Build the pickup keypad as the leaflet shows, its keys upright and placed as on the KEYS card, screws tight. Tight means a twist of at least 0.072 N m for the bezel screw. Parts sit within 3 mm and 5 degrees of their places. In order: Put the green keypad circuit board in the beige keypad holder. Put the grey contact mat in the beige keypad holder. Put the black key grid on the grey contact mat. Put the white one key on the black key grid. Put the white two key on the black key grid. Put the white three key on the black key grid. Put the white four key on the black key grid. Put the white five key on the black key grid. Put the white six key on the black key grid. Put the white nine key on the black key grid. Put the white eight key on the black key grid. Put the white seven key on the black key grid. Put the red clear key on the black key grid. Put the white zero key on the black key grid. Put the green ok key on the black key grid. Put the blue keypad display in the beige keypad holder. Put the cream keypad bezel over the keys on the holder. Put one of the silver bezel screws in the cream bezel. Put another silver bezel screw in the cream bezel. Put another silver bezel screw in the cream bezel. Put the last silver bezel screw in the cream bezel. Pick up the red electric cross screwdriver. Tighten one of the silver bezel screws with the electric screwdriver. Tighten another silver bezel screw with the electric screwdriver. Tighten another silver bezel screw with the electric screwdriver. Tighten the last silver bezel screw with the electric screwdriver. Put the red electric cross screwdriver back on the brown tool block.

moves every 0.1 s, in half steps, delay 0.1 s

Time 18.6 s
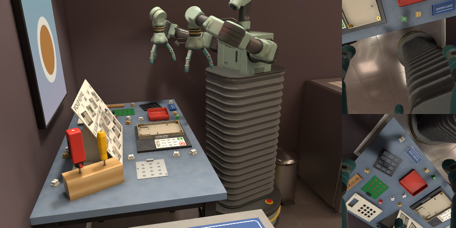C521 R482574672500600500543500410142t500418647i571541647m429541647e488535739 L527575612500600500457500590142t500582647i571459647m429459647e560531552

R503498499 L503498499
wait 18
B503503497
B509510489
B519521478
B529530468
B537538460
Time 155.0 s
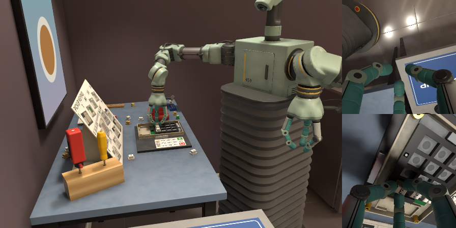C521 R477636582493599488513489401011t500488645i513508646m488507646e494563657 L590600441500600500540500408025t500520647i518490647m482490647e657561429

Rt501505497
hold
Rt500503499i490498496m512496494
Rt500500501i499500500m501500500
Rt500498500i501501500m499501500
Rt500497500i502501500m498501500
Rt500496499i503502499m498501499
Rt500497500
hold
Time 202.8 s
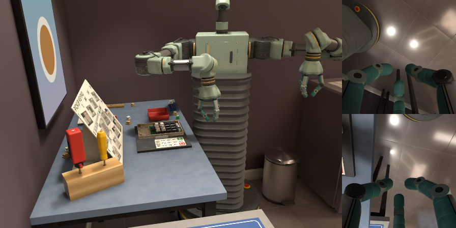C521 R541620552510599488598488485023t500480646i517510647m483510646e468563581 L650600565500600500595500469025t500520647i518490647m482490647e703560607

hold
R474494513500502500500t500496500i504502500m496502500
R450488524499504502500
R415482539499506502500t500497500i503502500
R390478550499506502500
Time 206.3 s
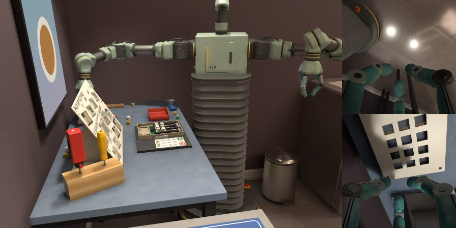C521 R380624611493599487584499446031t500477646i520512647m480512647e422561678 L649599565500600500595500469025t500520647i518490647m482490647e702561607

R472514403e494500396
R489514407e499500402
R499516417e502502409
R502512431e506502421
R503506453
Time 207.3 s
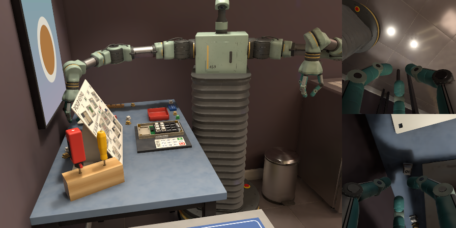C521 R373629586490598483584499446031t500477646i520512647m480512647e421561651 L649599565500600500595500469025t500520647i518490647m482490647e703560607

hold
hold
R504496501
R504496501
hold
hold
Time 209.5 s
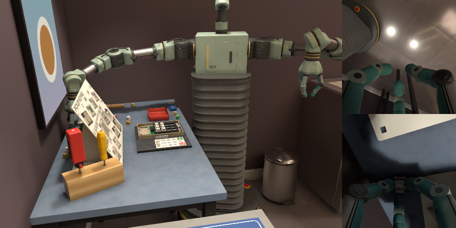C521 R376641586497599488582496443019t500483647i516509647m485508647e422565645 L649600565500600500595500469025t500520647i518490647m482490647e703560607

Rt500506497i492495496m507496496
Rt500511494i486491491m514492491
Rt500510496i487492493m511494494
Rt500509496m509495495
hold
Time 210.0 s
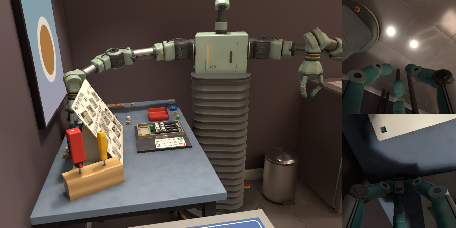C521 R376641586497599488582496443012t500486646i514508646m490506645e422565645 L649600565500600500595500469025t500520647i518490647m482490647e703560607

Rm508495496
Ri489491493
hold
R502494501
R502476504
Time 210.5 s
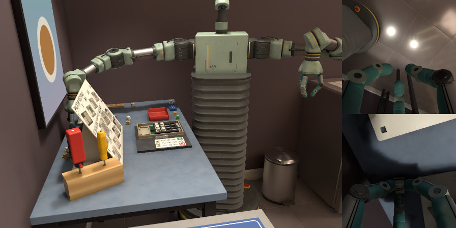C521 R376641586497599488582496443012t500486646i514509646m490506645e422565645 L649600565500600500595500469025t500520647i518490647m482490647e703560607

R504452508
R520430528
R537416552
R557414576
R574420587t500510495i488490492m508494495
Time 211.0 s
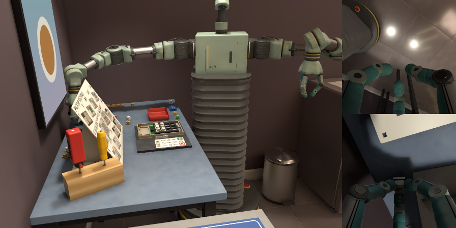C521 R378632589497599488582496443012t500486646i514508646m490506645e421562653 L649600565500600500595500469025t500520647i518490647m482490647e703560607

R591436590500498500500t500511494i486489490m510493494
R605452584t500513493i484488489m511492493
R618472576503498499500i483487488m512492492
R628486569503498499500e519508589
R632500562503498499500m511492493e519514574
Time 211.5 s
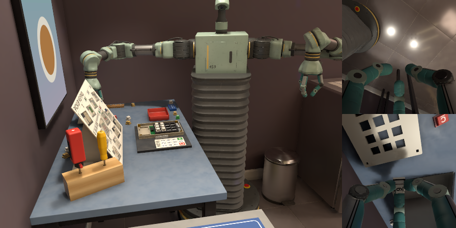C521 R397620606496599488583497444011t500486645i514508646m490506645e423561680 L649599565500600500595500469025t500520647i518490647m482490647e702560607

R635508554503496499500
R639514542503496499500
R642516530503494499500
R644516509504494501500
R642514491504492501500
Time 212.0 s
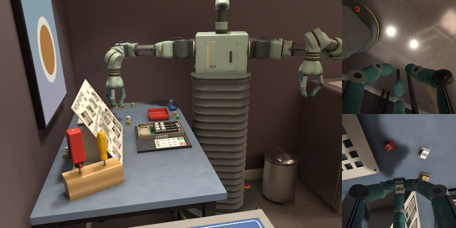C521 R425622616495599489584499446011t500486645i514508646m490506644e426563692 L649599565500600500595500469025t500520647i518490647m482490647e702560607

R640512470505490503500
R634510457505490503500t501512494i485487489m509494495
R630508442507488505500t501509496i489489492m504496498
R627506432508488503500
R623504424508488503500e505486299 Le499500497
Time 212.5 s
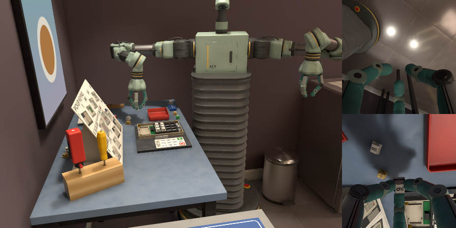C521 R453625609492599493587503451012t500486645i514508646m490506645e422561674 L649600565500600500595500469025t500520647i518490647m482490647e702560607

R619502419507488505500t501510495e523486297
R617500418507488505500t501510495e541486300
R616502417507486505500t501510495e561490306
R607506423507488505500
R593512433505490503500
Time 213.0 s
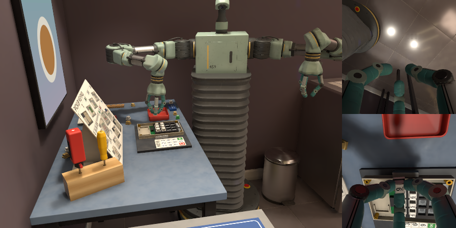C521 R478626592489599498591509460012t500486646i514508646m490506645e426558632 L649600565500600500595500469025t500520647i518490647m482490647e702560607

R562524455503494502500
R535534478
R511530495
hold
hold
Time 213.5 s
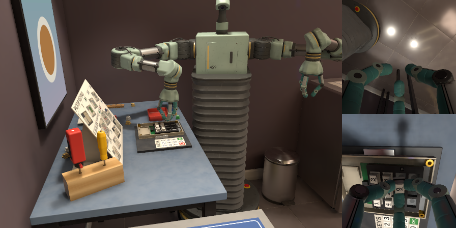C521 R490631582487599500593512464012t500486646i514508646m490506645e435561612 L650600565500600500595500469025t500520647i518490647m482490647e702561607

hold
hold
Rt501510495m504496498
hold
hold
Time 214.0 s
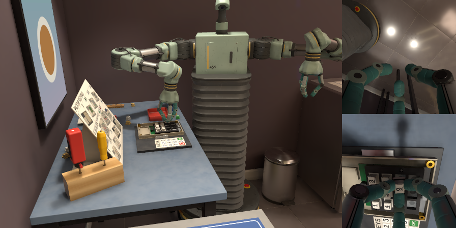C521 R490632582488599500593511464012t500486646i514508646m490506645e435561612 L650600565500600500595500469025t500520647i518490647m482490647e702561607

R498498503t501510495m504496498
Rt501510495i488488492
hold
hold
R497504501508502496500
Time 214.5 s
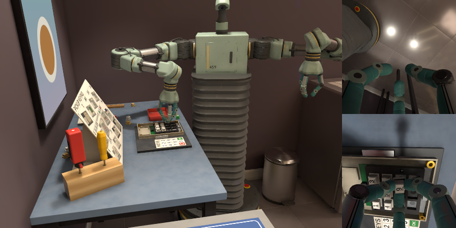C521 R490632582488599500593511464012t500486646i514508646m489506646e435561613 L650600565500600500595500469025t500520647i518490647m482490647e702561607

R494510498513506492500
R494512498
R496512499508504496500
R499508502
R502506501
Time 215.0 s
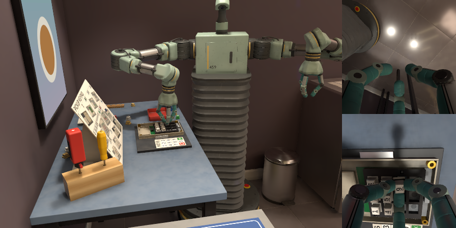C521 R489634582491599506592510462012t500486646i514508646m489506646e435563613 L650600565500600500595500469025t500520647i518490647m482490647e702561607

R503504499498500499500t501511494i488488491m503496498
R503502499497500501500
R503500499496500499500
R503498499494500498500
R503500502492500497500
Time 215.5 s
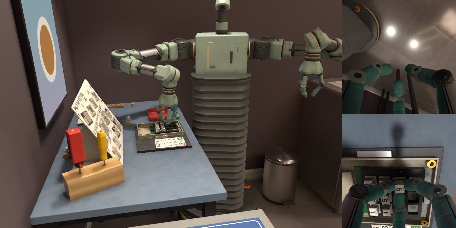C521 R490635581492600505592510462012t500486645i514508646m489506646e435563613 L650600565500600500595500469025t500520647i518490647m482490647e702561607

R502500504491500496500
R498500506490500493500
R497498505490500490500
R494498505491502489500
R494500505492502490500
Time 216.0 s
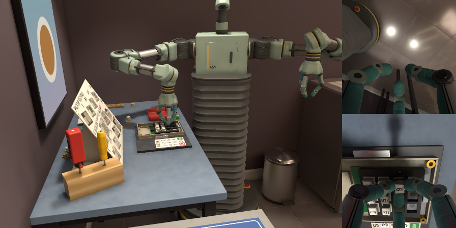C521 R490635582496600499592503462012t500486645i514508646m489506646e433565616 L650600565500600500595500469025t500520647i518490647m482490647e702561607

hold
Rt501509496m503497498
Rt501510495i486486489m505495497
Rt501512494i484485488m507494496
Rt501513493i483484486m509493494
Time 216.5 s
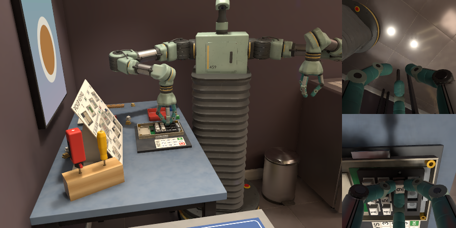C521 R490635582499600496592499461012t500486645i514508646m489506646e431565620 L650600565500600500595500469025t500520647i518490647m482490647e702561607

Rt501513493
Rt501513493m508493495
Rt501513493i484484487
R500500500503500502500
R504500498510500507500
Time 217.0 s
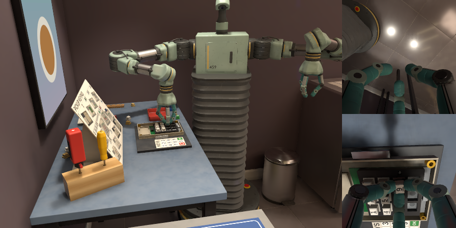C521 R490635582499600496592499461011t500487645i514508646m490506645e431565620 L650600565500600500595500469025t500520647i518490647m482490647e702561607

R504498498510500507500
R503498499t501513493i483484486
R499498502501500498500t501509496i487488491m502498499
R497498505496500495500t501509496
R495498504495500494500t501509496
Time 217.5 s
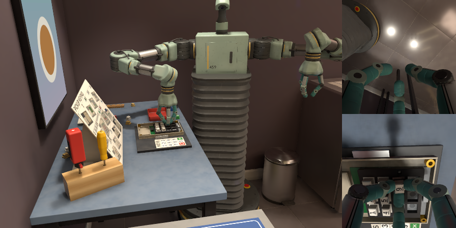C521 R490635582497600501592503461012t500486645i514508646m489506645e433565617 L650600565500600500595500469025t500520647i518490647m482490647e702561607

R494500505494500491500t501510496
hold
Rt501510495i486486489m505496497
Rt501511494i484485488m507494496
R498500503498500499500t501513493i483484486m509493494
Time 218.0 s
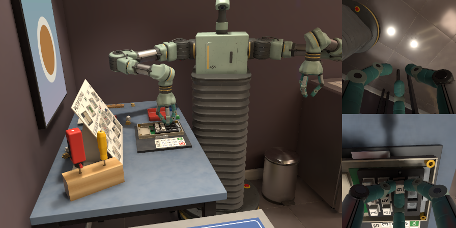C521 R490635582501600498592498461012t500487645i514509646m489507646e431566621 L650600565500600500595500469025t500520647i518490647m482490647e702561607

Rt501513493m509493495
Rt501512494i483484487
R499500502500500500500t501512493i484484487
R503500499505500506500t501512493
R507500497509498511500t501512494
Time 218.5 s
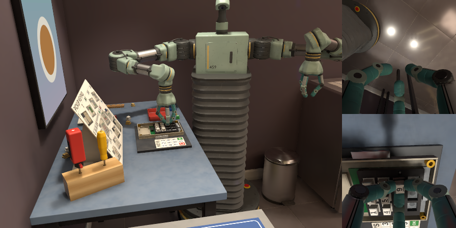C521 R490635582501600497592498461011t500487645i514508646m490506645e430566621 L650600565500600500595500469025t500520647i518490647m482490647e702561607

R504500498507498507500t501512494i483484487m508494496
R500498500502500501500t501509496i487487490m502498499
R498498503498500496500t501510495i485487489m504497498
R497498505495500494500t501512495i484485488m506496497
R494500505495500494500t501510495i485486489m505497497
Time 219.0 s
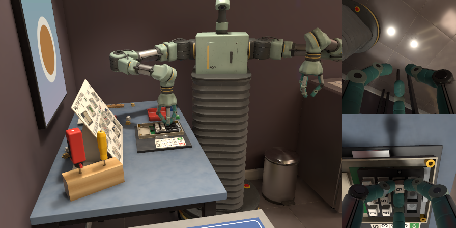C521 R490635582499600500592501462012t500486645i514508646m489506646e432565618 L650600565500600500595500469025t500520647i518490647m482490647e702561607

R494500505496500492500t501509496i487487490m503498498
Rt501509496i486487490m504497498
R496500502498500496500t501510495i485485488m506495497
Rt501512494i483484487m508494495
Rt501512494i482484486m509494495
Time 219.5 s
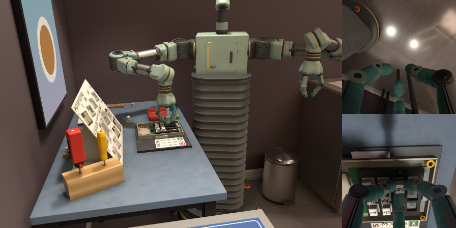C521 R490635582502600498592497462012t500487645i514508646m489506646e430566621 L650600565500600500595500469025t500520647i518490647m482490647e702561607

R498502503t501512494i483484487
Rt501512494i484484487
R498494503t501512494
R498484503t501512494i483484487
R498478503t501512494
Rt501508496i487488491m502498499
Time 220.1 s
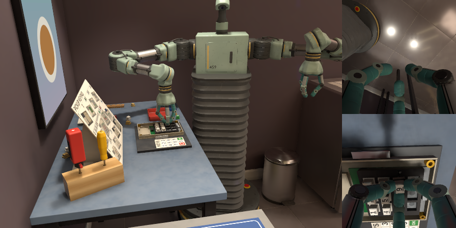C521 R490634582502600497592497462012t500486645i514508646m490506645e430566622 L650600565500600500595500469025t500520647i518490647m482490647e702561607

Rt501508496
Rt501510495i487487490
Rt501510495
hold
R499498502502500501500
R500498500510500510500
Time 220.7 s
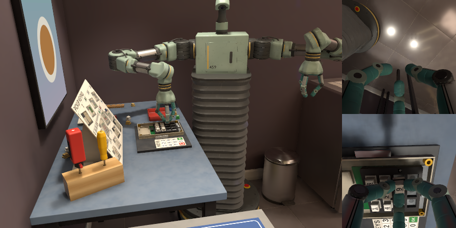C521 R490632582502600497592497462012t500486645i514508646m489506646e430565622 L650600565500600500595500469025t500520647i518490647m482490647e702561607

R501500498517500517500e533482442
R502502497515500517500
R501504498
R499506502
R499506504
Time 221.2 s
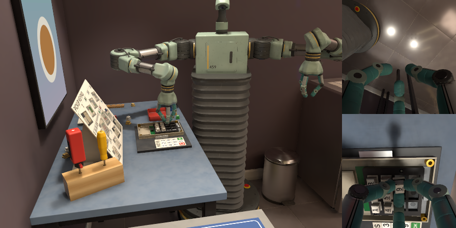C521 R490633582494600505592508462012t500486645i514508646m489506646e434562615 L650600565500600500595500469025t500520647i518490647m482490647e702560607

R499508504
R501506503
R501504498
R502500497
R504500498496500499500
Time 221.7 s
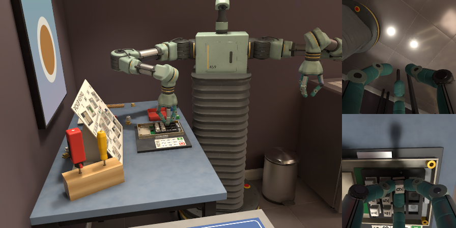C521 R490635582493600505592508462012t500486645i514508646m489506646e434563614 L650600565500600500595500469025t500520647i518490647m482490647e702560607

R504500501494500498500
R503500502492500497500
R501500503491500496500
R498500503490500493500t501511495i486487490m504497498
R497500505490500490500t501512494i484486488m506496496
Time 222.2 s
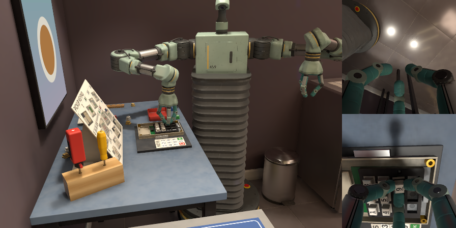C521 R490635581494600502592506461012t500486645i514508646m489506646e434564615 L650600565500600500595500469025t500520647i518490647m482490647e702560607

R495498504491502489500t501513494m507496496
R495498504492502490500t501513494i482485486m509495495
R495500504t501513494
Rt501512494i483485487
Rt501512494
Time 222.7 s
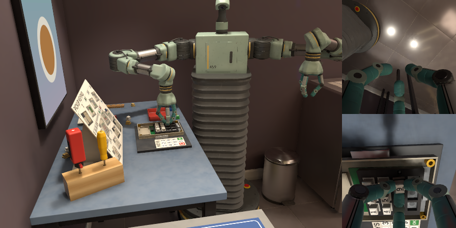C521 R490635582501600496592498461012t500486645i514508646m490506645e430565621 L650600565500600500595500469025t500520647i518490647m482490647e702560607

Rt501512494
Rt501512494
Rt501512494
R500500500502500501500t501512494m508494496
R504500498507500507500t501512494
Rt501512494
R503498499t501512494
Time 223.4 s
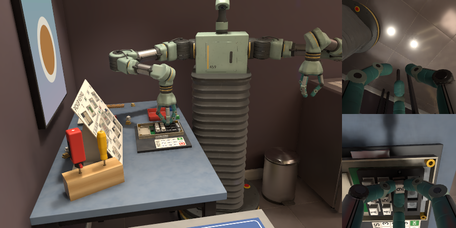C521 R490635582499600498592500461011t500486645i514508646m490506645e431565620 L650600565500600500595500469025t500520647i518490647m482490647e702560607

R499498502498500499500t501513494i481484486m507495496
R498498503496500495500t501513494
R495500504495500494500t501513494i482484486
R495500504496500492500t501513493i482485486
R495500504495500494500t502513494i483485487
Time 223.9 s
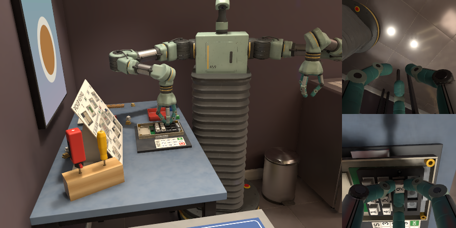C521 R490635582500600497592499460011t500486645i514508646m490506646e431565620 L650600565500600500595500469025t500520647i518490647m482490647e702560607

Rt502512494
Rt502512494
Rt502512494m507495496
Rt502512494
Rt502512494
R499502502502500501500t502512494
R503500499505500506500t502512494
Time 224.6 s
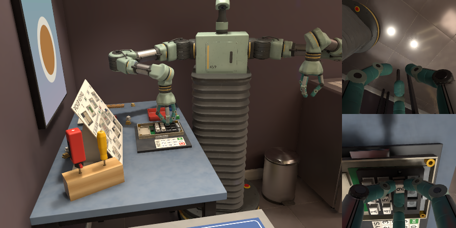C521 R490635582502600495592496461011t500486645i514508646m490506646e430566622 L650600565500600500595500469025t500520647i518490647m482490647e702560607

R507500497508500510500t502512494
R504500498t502512494i482484486
R503498499501500503500t502512494m507496496
R499498502497500498500t502513494i481484485
R496498502495500494500t502513494
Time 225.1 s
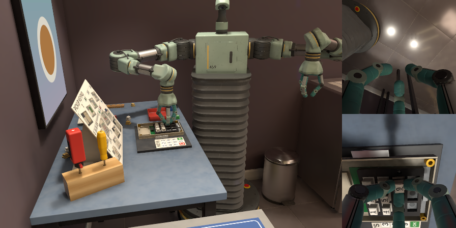C521 R490635582498600498592501460012t500486645i514507646m490506646e432565618 L649600565500600500595500469025t500520647i518490647m482490647e702560607

R495500504493500493500t502513494i482484486
R495500504493500493500t502513494i483485487
R495500504t502512494
R496500502498500496500t502512494
Rt502512494
